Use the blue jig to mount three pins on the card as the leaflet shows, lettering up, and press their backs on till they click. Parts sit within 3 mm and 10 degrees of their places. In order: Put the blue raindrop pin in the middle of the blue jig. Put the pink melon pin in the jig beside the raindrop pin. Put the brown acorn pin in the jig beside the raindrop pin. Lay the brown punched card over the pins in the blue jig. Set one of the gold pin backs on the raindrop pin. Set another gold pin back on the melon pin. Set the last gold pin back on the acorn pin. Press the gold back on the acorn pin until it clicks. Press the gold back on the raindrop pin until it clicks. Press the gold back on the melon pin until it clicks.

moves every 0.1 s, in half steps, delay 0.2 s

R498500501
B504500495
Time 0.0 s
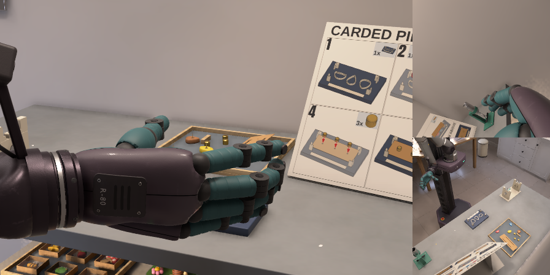C518 R503549386549499587587509451096t515488623i521606624m504606625r487607622l472604602e467464353

B515500484
B530499468
B544497454
B554496444
B559496438
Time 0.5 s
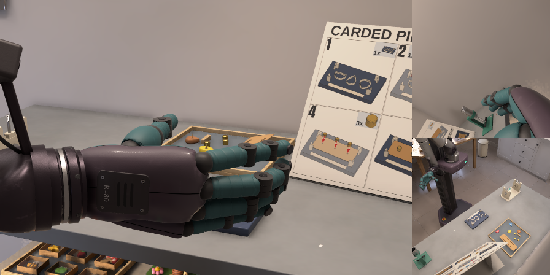C518 R506549387555499584583509445096t515488623i521606624m504606625r487607622l472604602e467464357

B559496436
B555496439
B548496448
B537497460
B524499474
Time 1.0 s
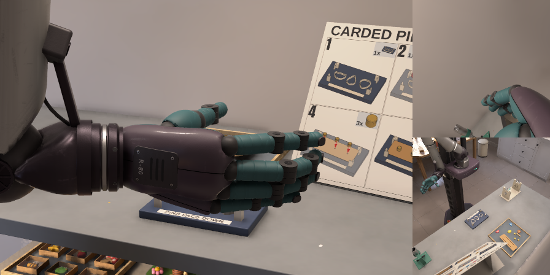C518 R516549395572499569569509428096t515488623i521606624m504606625r487607622l472604602e471464373

R497498495
hold
hold
hold
hold
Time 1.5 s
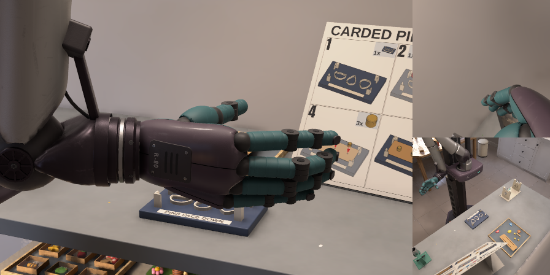C518 R519549396576499564564510424096t515488623i521606624m504606625r487607622l472604602e473464379

hold
hold
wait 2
Ri499500500m500491500r500498500
Ri497500500m500470494r500475500l501490505
Ri495500500m501447474r501445484l504460505
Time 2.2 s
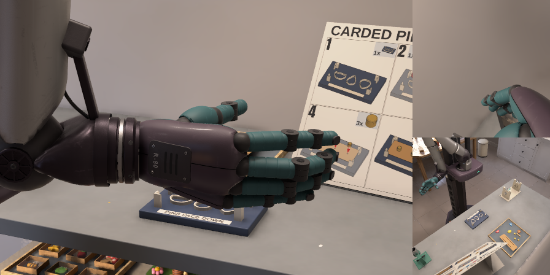C518 R519549396576499565564509424096t515488623i521606624m504606625r487607622l472604602e473464379

Ri495500500m502449453r502440459l507438484
Rm502469457r503461446l506447457
Rl503475456
Rm501499492r501499483l500497475
Rm500500498r500500496l500502492
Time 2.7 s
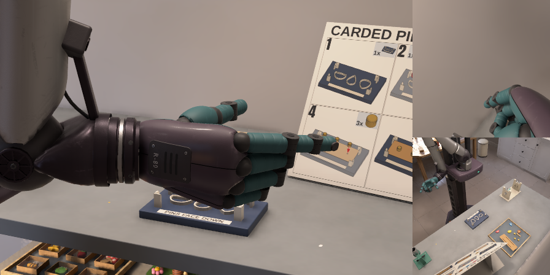C518 R519549396576499565564510424072t515488623i515605624m506544579r490540575l479538577e473464379

Rm500500499l500501496
Rl501500496
Rl500500498
hold
hold
hold
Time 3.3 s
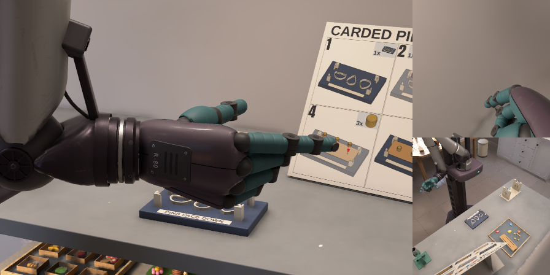C518 R519549396576499565564509424072t515488623i515605624m506544574r490540567l478539560e473464379

Rl501500500
R504500509497494499500t500510502i500484502
R517502523488482499500t500512502i500483502e514496531
R533502542479466498500t500512501i500485501e519492551
R547504564468450497500t500510500i500489500
R552506580459440497500t500509500i500489500
R548510586450436497500t500510500i500490500
R540512587448436497500t500510500i500496500e486474551
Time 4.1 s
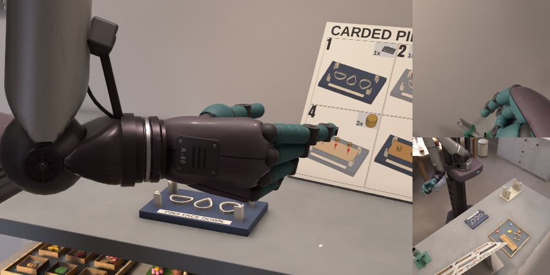C518 R524549403564506577577501436048t515502625i515586626m506544574r490540567l479539560e476463386

R531510587446436496500t500509500i500497500e480472547
R521510589443438495500t500500499i500495499
R513512595442440494500t501513498i502481496m500500498r500501498l500500498
R505514606441440492500t500501500i500497500m500500499r500500499l500500499
R494514622442442489500t500502500i500505501m500500501
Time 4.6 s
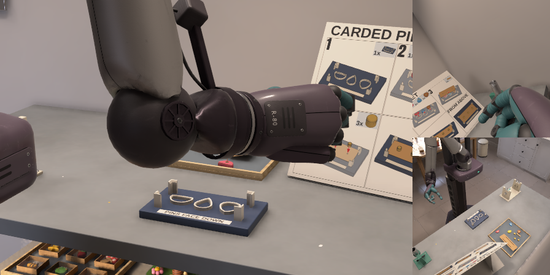C518 R531553423521539590597483484030t515515625i515576626m506544574r490540567l479539560e474457397

R483514635445444486500i499511502m500500501r500500501l500500501
R472514645449446486500
R464516651454450486500
R458518653458452484500
R458520653460454481500
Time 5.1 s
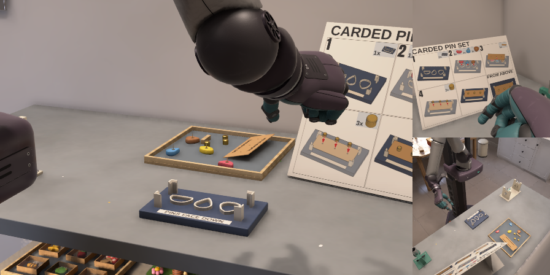C518 R529558450490574567591480536028t515517624i515576626m506543574r490540566l479539560e468452413

R460522653462454480500
R465522655462456476500
R468524656463456473500
R471524657465454468500
R474526655465454463500
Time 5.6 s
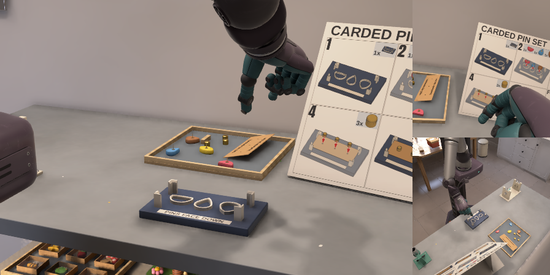C518 R521564483482592535569487571028t515517624i515576626m506543574r490540566l479539560e464451427

R474530655467456458500
R471532652469456452500
R464534651473456451500
R455536646477456449500
R453534632483460453500
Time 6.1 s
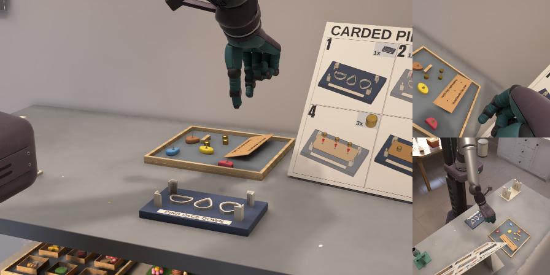C518 R517571517503600505537495593028t515517624i515576626m506543574r490540566l479539560e462457448

R457526603489470461500
R469516567495480474500
R484506532
R495502509502496495500
hold
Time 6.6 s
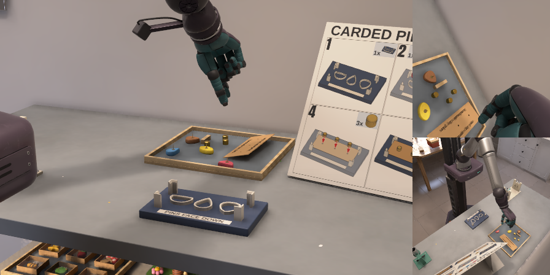C518 R509578544534594496509501600028t515517624i515576626m506543574r490540566l479539560e453466468

hold
R499498498
hold
R499496498t500505500i500495500
R490484498500496500500t500506500i500494500
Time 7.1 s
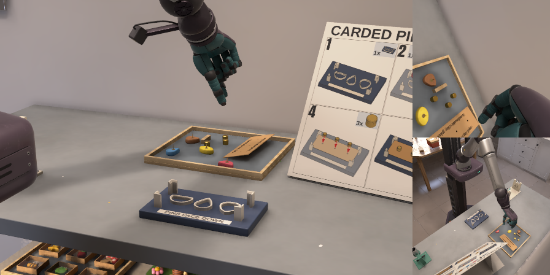C518 R508578545536593497508500600028t515517624i515576626m506543574r490540566l479539560e455466467

R479472498500492500500
R453490502499482503500t500504500i500495499
R432522505499472503500t501514497i502485496m500500498r500500498l500500498
R418554505499468503500t500502499i500496499m500501500r500500499l500499500
R419568506501466502500t499498501i499503501m500500501r499500500
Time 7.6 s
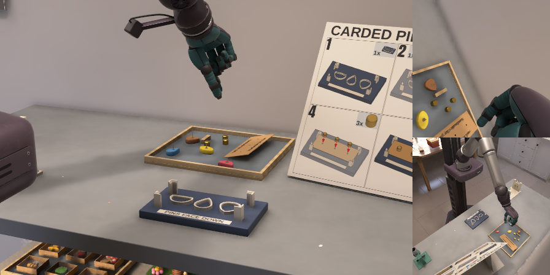C518 R505575546536593499503500600019t515523624i515570626m506543574r490540566l479539560e453464466

R422574507501468502500t499493502r500500501l500500501
R428576507501472502500
R447568505501480502500t500499500
R468556502501488502500e562562496
R487534500e542544496
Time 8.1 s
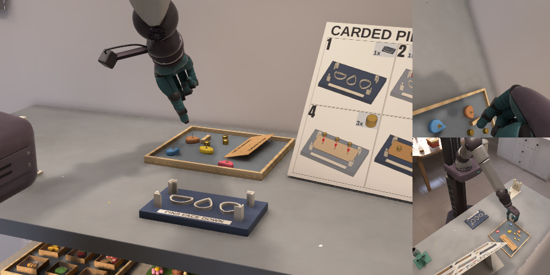C518 R487590548534594507479501598017t515524625i515569625m506543575r490540566l478539560e473473461

R495516498e522524496
Re506508499
R499500498500498500500
hold
hold
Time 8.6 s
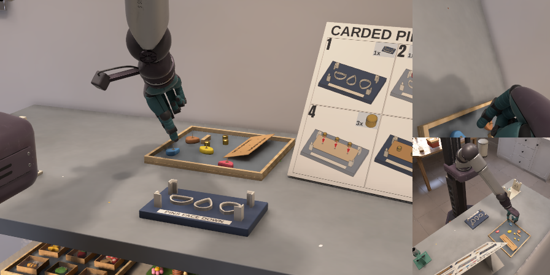C518 R483598549533594509474500596017t515524624i515569625m506543575r490540566l478539560e481481460

R499500498
R498504496
R498508496
R498510496500498500500
R498512496
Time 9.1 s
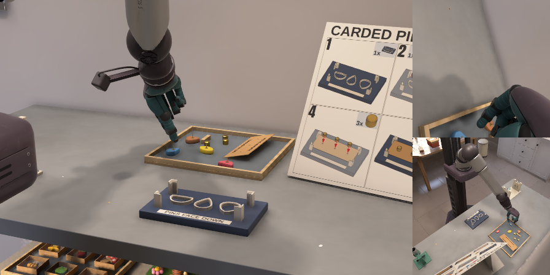C518 R483598549533594509473500596017t515524624i515569625m506543575r490540566l478539560e481482460

R498512496
R498512496
R499512498
R501512497
R501512497
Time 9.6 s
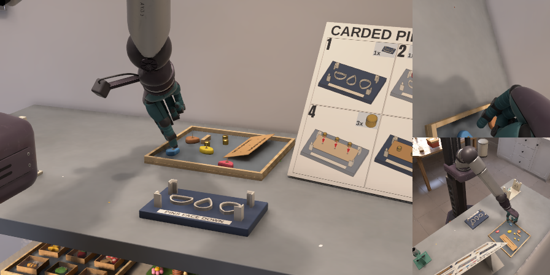C518 R483601548533594509472501596017t515524624i515569625m506543575r490540566l478539560e483485460

R501514497
R499514498
R497512499
R499512498
R499512498
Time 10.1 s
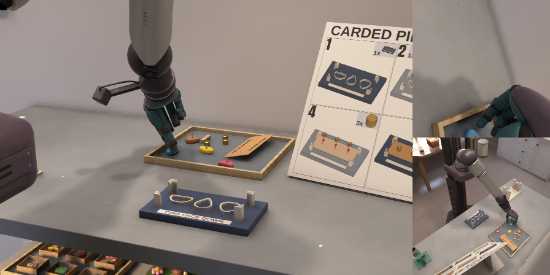C518 R483605548533594509472501596017t515524624i515569625m506543575r490540566l478539560e485488460

R501512497
R500510500
R501498497
Ri500502500
hold
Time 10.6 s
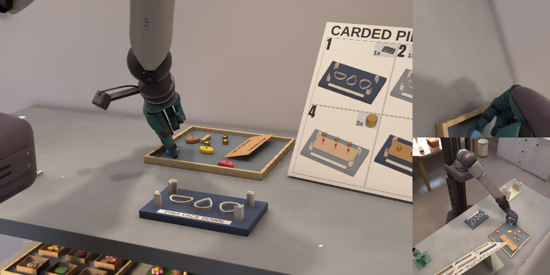C518 R483606548533594510472500596017t515524624i515568625m506543575r490540566l478539560e487490460

Ri500502500
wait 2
Rt500505500i500496500
hold
Rt500505500
Rt500504500i500495500
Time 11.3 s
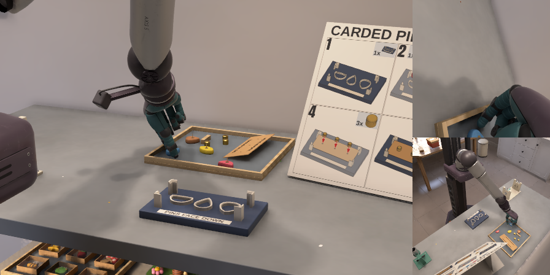C518 R483606548533594509472500596017t515525624i515569625m506543575r490540566l478539560e486490460

Rt500504500
Rt500504500i500495500
Rt500501500i500498500
Rt501505498i501494498m500500499r500500499l501500499
Rt501509497i502490497m500500497r500500497l501500497
Rt501511496i502488496
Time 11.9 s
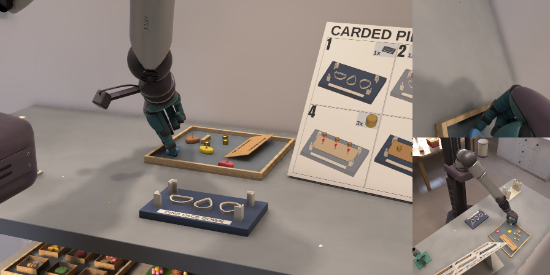C518 R483606548533594509472500596009t515530625i515565626m506543575r490540566l478539560e486490460

R499496498i501489497m500500497r500500497l501500497
R499492498m500500497r500500497l501500497
R499484498m500500497
R499474498m500500497r500500497l500500498
R500462491500498500500m500500497r500500497l500500498
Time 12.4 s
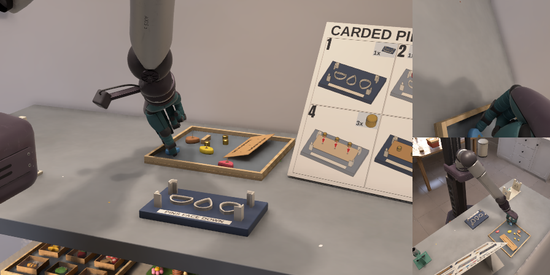C518 R483606548533594509472500596007t515531624i515563625m506544571r490540562l479539556e486489460

R503448477500494500500
R512446446500490500500m500500497r499501498l500501498
R523452410500482500500
R533464379500476500500t500510498m500500497
R535476365501474502500m500501498r500501499l500501499
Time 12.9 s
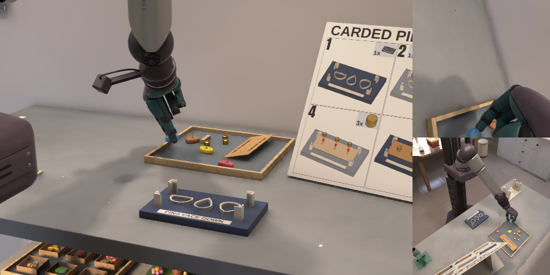C518 R484597545533594510469500595007t515532624i515563625m507544567r490540558l479540553e483481456

R536486362501472502500
R535494361501472502500
R536500362500472500500t501511497m500501499r500501499l500501499
R535504361498472501500e510496379
R534508363498472501500e500498390
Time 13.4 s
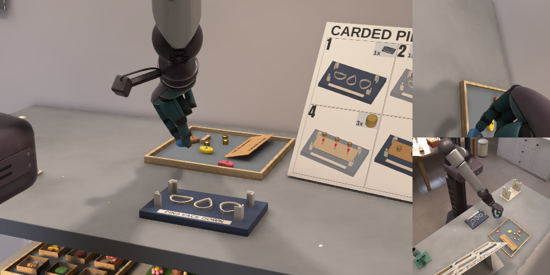C518 R491592517530594517451500587008t515531624i515563625m507545563r490541557l478541551e493477426

R534514363498472501500e496500396
R529522381500476500500e498510415
R521530411500482500500
R512530448
R506520475
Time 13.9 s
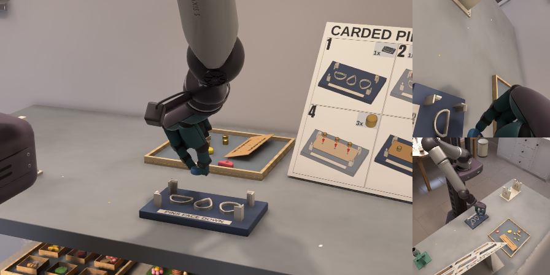C518 R498594487526594523434500575008t515531624i515563625m507546563r490542556l478542551e494477401

hold
R499500498
hold
hold
hold
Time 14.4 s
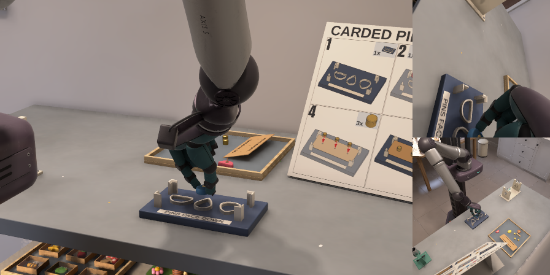C518 R500598480525594524431500573008t515531624i515563625m507546563r490542556l478542551e495480396

hold
R497498499
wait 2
R497508499
R497518499
R497524499500502500500
R499524498
R497518499
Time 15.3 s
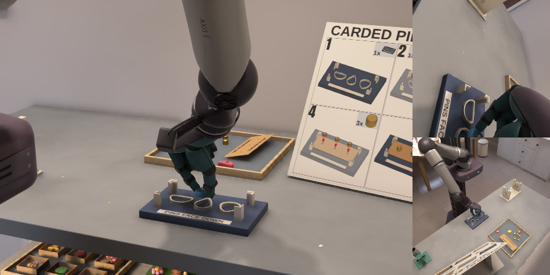C518 R499600481525594524431500573008t515531624i515563625m507546563r490542556l478542551e496481397

R497512499
R497506499
hold
hold
hold
